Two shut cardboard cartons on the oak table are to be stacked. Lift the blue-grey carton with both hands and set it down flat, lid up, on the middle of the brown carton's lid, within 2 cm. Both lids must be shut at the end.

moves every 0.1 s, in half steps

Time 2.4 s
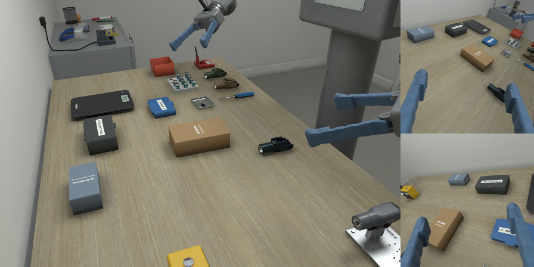C531 R487576521448539424426523563124e542515644 L555574389430541559561490579124e671571388

R500500500500500500460 L500500500500500500460
R494502490500500500460 L492502498500500500460
R485504475500500500460 L478504496500498500460
R472508453502502501460 L458506491498498499500
R459510433502502501460 L439510488496496498460
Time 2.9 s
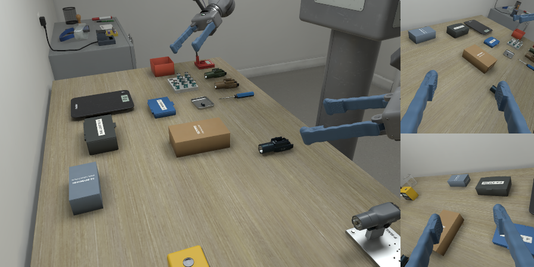C531 R484577516448539424426523563084e538519642 L551575388430541558560490579082e669571387

R449514413504502502460 L423514485496494498460
R440516399504502502460 L410518483496492498460
R436520391505502503460 L402520481497492496460e416512485
R433520387505504504461 L399522479495492496461
R432522384505504504500 L398522481495492497500
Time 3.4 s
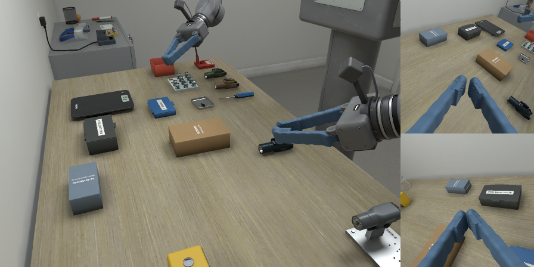C531 R471581494446540426426520565000e521537626 L531579384429545554557491582000e653572383

R434524385505504504500 L398524481495490497500
R433526387505504503500 L400524482495490497500
R432526389505504503500 L400526482495490497500
R432528389505504503500 L400528482495490497500e409508509
R432530389505504504500 L400532482495488497500
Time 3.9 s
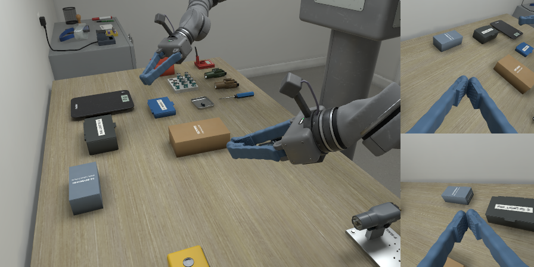C531 R457587470443542429427516567000e508549601 L510585380427548549552492585000e634573382

R432532389505504504500 L401532485495488497500
R432534389505506504500 L401534485494488495500
R431536391505506504500 L402538486494488495500
R433540391506506505500 L402540486494488495500
R432542393506506505500 L405544489491486496500
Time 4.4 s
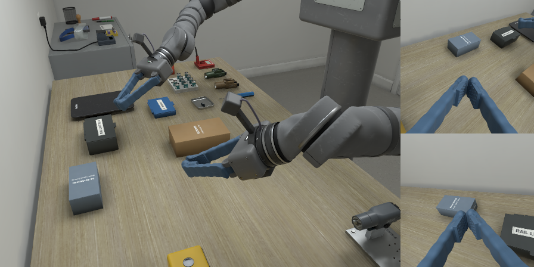C531 R442594446440542432429511570000e501554574 L489592377425552541545494589000e615572385

R433546396506506505500 L405546489491486496500
R433550400508506506500 L410552492491484496500e420496536
R437554407508506506500 L415554492492482494500e423496540
R445556417508506506500 L428558496490482493500
R453554432508508506500 L441556498490482493500
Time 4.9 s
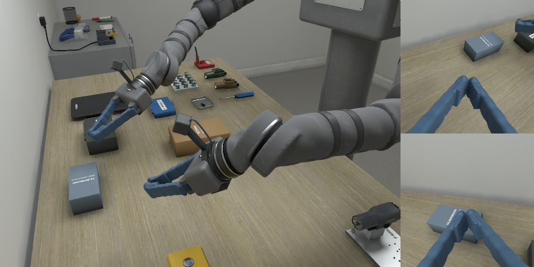C531 R429605426436544437431505573000e503556544 L471603375424557530535497594000e598570391

R466550452508506506500 L457550501492484494500
R475544470506506505500 L471544504493488496500
R485532486 L484530505
R493520496 L494518504
L499508502
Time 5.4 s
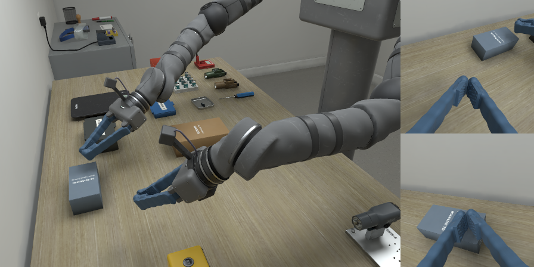C531 R425612420433544440433501575000e509557527 L467610376423560523529500596000e593571396

hold
hold
R498504499
R487514494
R481524489
R483526489
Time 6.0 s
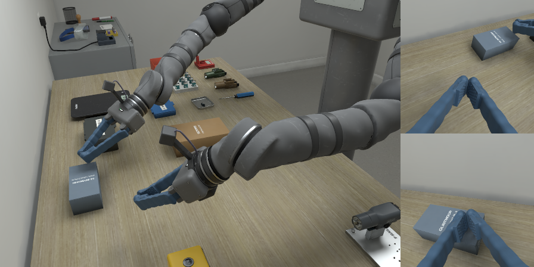C531 R424615419433544440434501575000e511557523 L467610376423560523529500596000e593571396

R489524495
R496522500
R500520500
R507514499
R516510499
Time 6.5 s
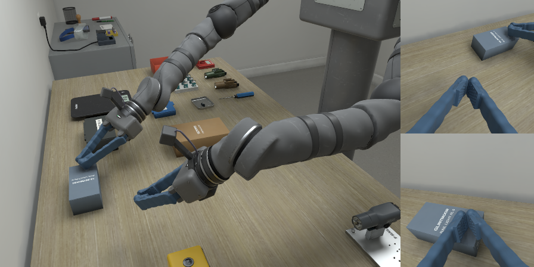C531 R422618419433543440434500575000e515557517 L467610376423560523529500596000e593571396

R530510499
R541510498
R555510498
R565510499
R575510497
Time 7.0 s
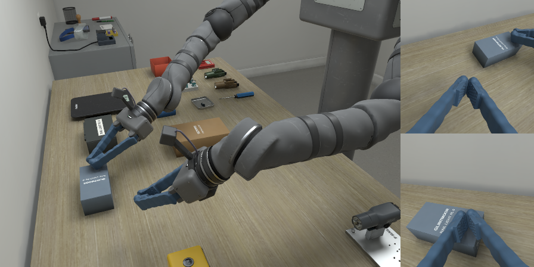C531 R430618418432543440434500575000e513562526 L467610376423560523529500596000e593571396

R580510497
R579508498
R574508498
R565510499
R556510499
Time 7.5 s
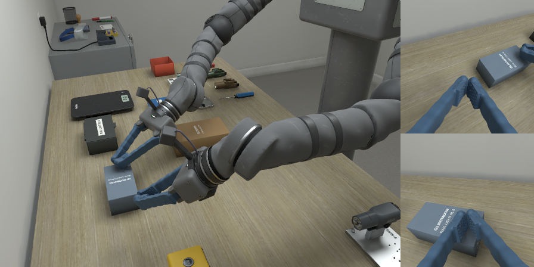C531 R446618418433543440434500575000e514568533 L467610376423560523529500596000e593571396

R547510499 L499502502
R538508501 L498504504
R525498503 L496508507
R512488508501498498500 L496510509
R499480515504492497500 L497510512
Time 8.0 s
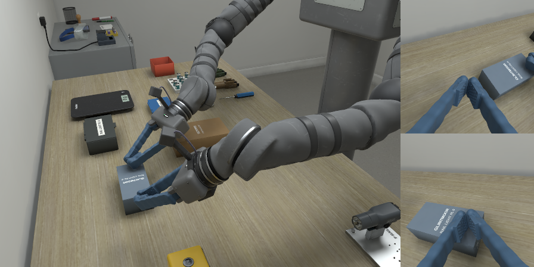C531 R453618418433544440433500575000e515571536 L466611377423560523529500596000e593571396

R490474524506484496500 L496510513
R488480530510476494500 L495512515
R487486531511468492500 L495512515
R489494532511466492500 L496512513
R489498532512464490500 L496512513
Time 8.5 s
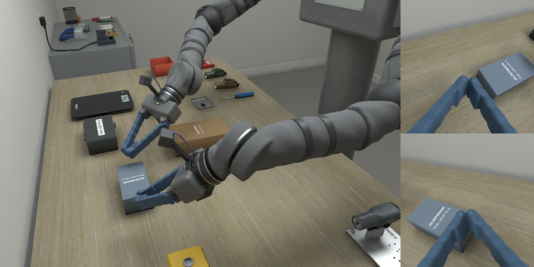C531 R450614423445550433422499562000e505561546 L465614380423560523529500596000e592573398

R492502530512464490500 L496512513
R491504527512466490500 L497512512
R495508524511470492500 L497510510
R491506522510476494500 L497508510
R491508518507480495500 L496506507
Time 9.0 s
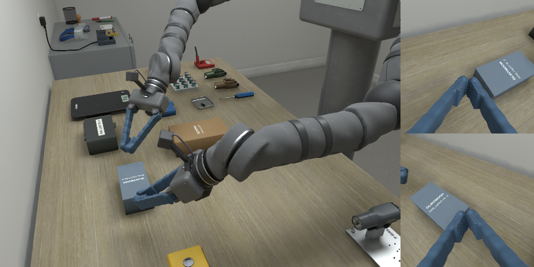C531 R449616429465558426410500543000e497542548 L465616382423560523529500596000e592574399

R491506513506486496500 L497504505
hold
hold
R502502501
hold
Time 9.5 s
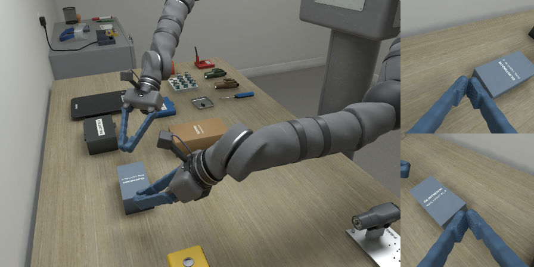C531 R448616431470560426407500537000e495533544 L464617383423560523529500596000e592574400

hold
hold
R501512498 L499512502
R502524496 L497526505
R503544495 L496544509
R503556490 L494556513
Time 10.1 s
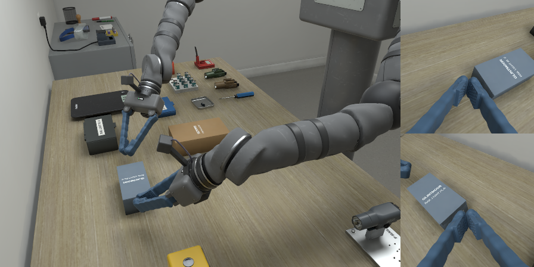C531 R448620430471560426407500537000e496535542 L464620384423560523529500596000e591575401

R505556485 L492554516
R506546483500502500500 L492546521
R507528481 L493528519
R506516483 L496516518
R505506480 L493506519
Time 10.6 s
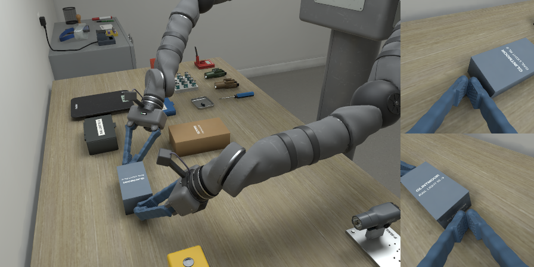C531 R449629427470560426407500537000e500542536 L462629387423560523529500596000e588576405

R505502480 L495502520
R505500480 L493500519
R508498479 L495498520501502498500
R510492480 L493492519e495502511
R511482483 L493482519
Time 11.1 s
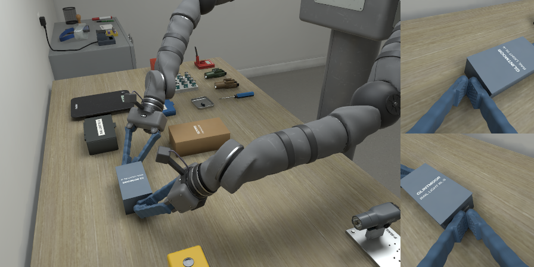C531 R449629425469561427408499538000e500542534 L462629389424560522528501596000e588577406

R512464484 L493464519
R513446486 L495448520
R516434490 L499436524
R519430494e483468534 L502434528
R519448494e488478525 L500452527
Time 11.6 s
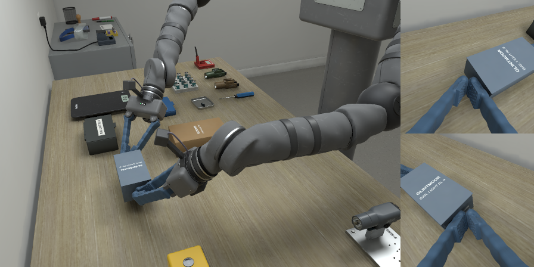C531 R450619426469561427408499539000e497536540 L462618390424561522528501596000e591577403

Re495488511 L498474523
hold
hold
hold
hold
R520486492 L500490527
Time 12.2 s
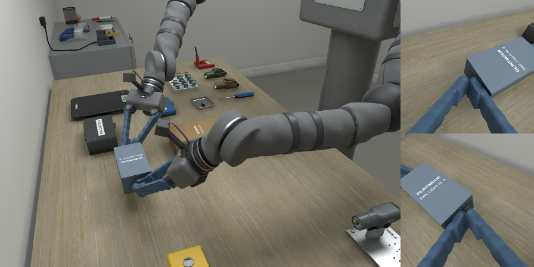C531 R450616426469561427408499539000e496535542 L463615391424561522528501596000e592577402

R528476502498500499500 L507478537502504501500
R541466520498502499500 L518468554502506501500
R553460537498502499500 L530462570502508501500
R566456557498504499500 L543462590502510501500
R577458571498506499500 L554466604502512501500e553532501
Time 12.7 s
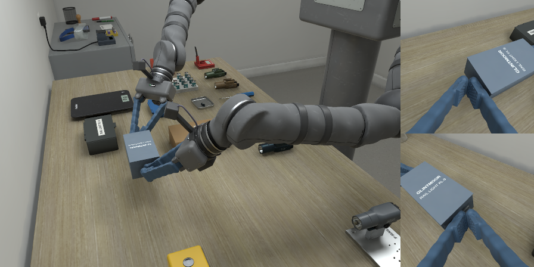C531 R457610434467561428409499541000e495538557 L468609398424560524530501595000e599580400

R585464582496506498500 L560472614502514501500e553534506
R587472585496506498500 L564480618503514499500e551534509
R588480588496506498500 L565488621503514499500
R588488588498508499500 L565496621503514499500
R588498588498508499500 L566504624503514499500
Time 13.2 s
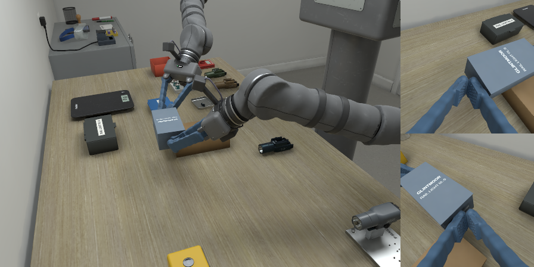C531 R473605456462561430412499548000e498543581 L482605419426561528536501593000e611586401

R587506587498506499500 L565510621503514499500
R581516580498506499500 L562520615503514499500
R573522569498504499500 L555528605504514500500e539532530
R559530551498504499500 L545536586
R547536536 L534540572503510499500
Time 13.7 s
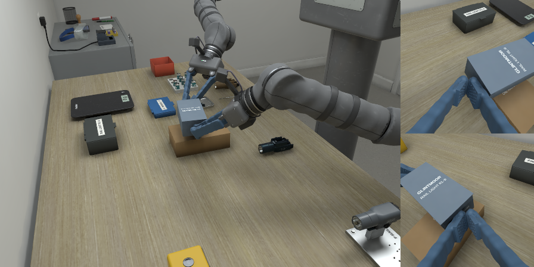C531 R488609475458561433415499553000e506548599 L494609438427560533542501591000e621592405

R533536519 L522540555
R522532506498500499500 L513536542
R513524495 L507528532
R508518488 L502522523
R508510484 L501516521
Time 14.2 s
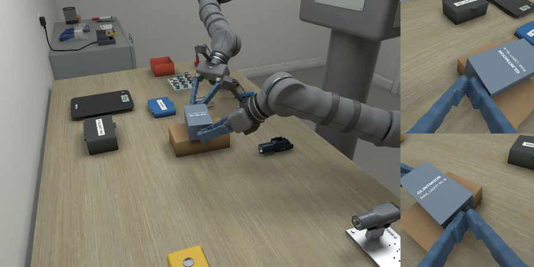C531 R492616480457561433416499554000e509552602 L497615442428561534544501590000e625595408

R506506483 L499512520
L499506520502504501500
L498504521
hold
hold
R505502498 L501504507
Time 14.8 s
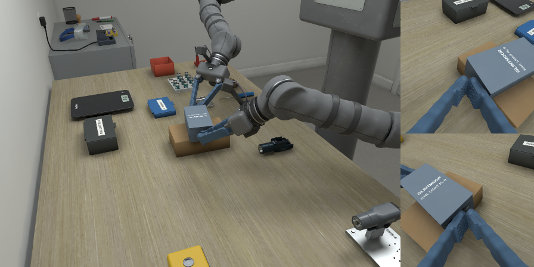C531 R492616479457560433416499554000e510552602 L497616442428560535544501590000e625595408

R504502511 L503502495
R504498524 L507500481
R502492537500500500540 L511494468500500500540
R505480549 L520480454500500500500
R511470559500500500540 L534468445500500500540
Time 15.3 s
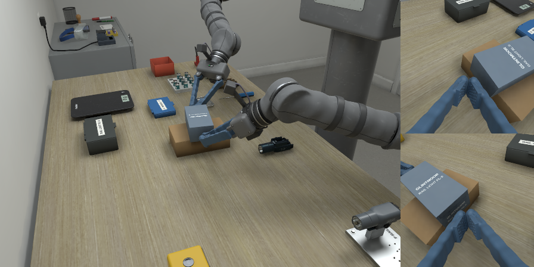C531 R492615485457560433416500554000e511550608 L499616438428560536545500589000e627593405

R518458567500500500540 L543456439500500500540e539474457
R524450570500500500540 L551450436500500500540e544472455
R524450565500498500540 L551450442500502500540e543470457
R522454555500498500540 L544454450500502500540
R518462545500500500540 L535462459500500500540
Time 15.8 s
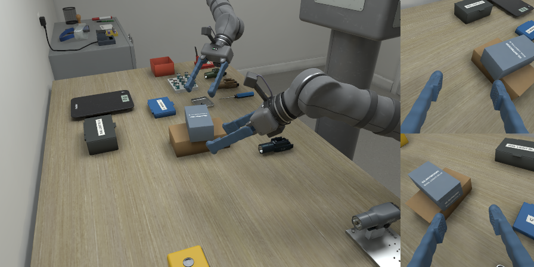C531 R497606499457560432415500553081e518540622 L509606426429560536546500589090e636587396

R515470534500500500540 L528470469501500498534
R510480520500500500527 L518482482
hold
hold
hold
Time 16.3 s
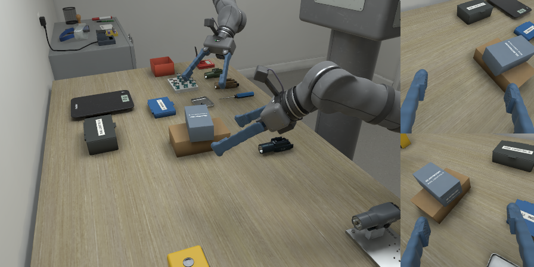C531 R499601503457560432415500553124e521536626 L513602422429560536545500589124e640585393

hold
hold
hold
hold
hold
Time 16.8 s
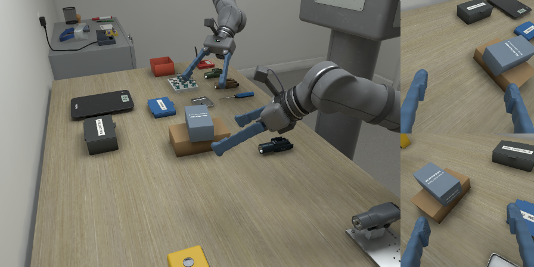C531 R499601503457560432415500553124e521536626 L513602422429560537546500589124e640584393

hold
hold
hold
hold
hold
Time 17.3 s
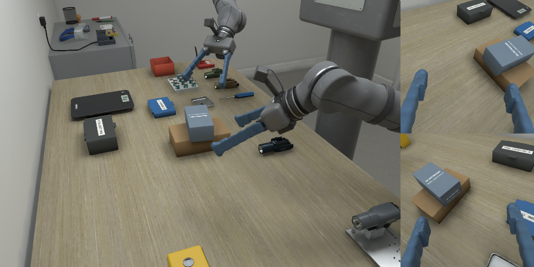C531 R499601503457560432415500553124e521536626 L513602422429560536546500589124e640584393

done
